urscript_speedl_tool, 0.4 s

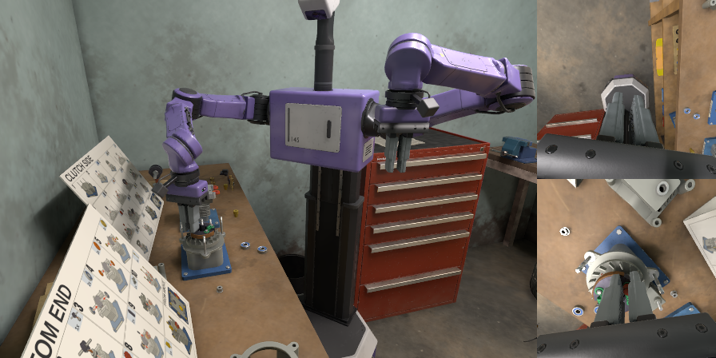R -208 409 775, 0 100 0, -95 0 31, 12. L 263 216 667, 0 100 0, -100 0 7, 13. Base. Camera 534, 0 34 94, 100 1 0

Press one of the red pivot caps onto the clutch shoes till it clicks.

speedl(in_tool([0.001, -0.001, 0.001, 0.00, 0.00, 0.00]), a=5) # right
rq_move(181) # right
speedl(in_tool([0.000, 0.000, 0.000, 0.00, 0.00, 0.00]), a=5) # left
rq_move(220) # left
set_base([0.000, 0.000, 0.000])
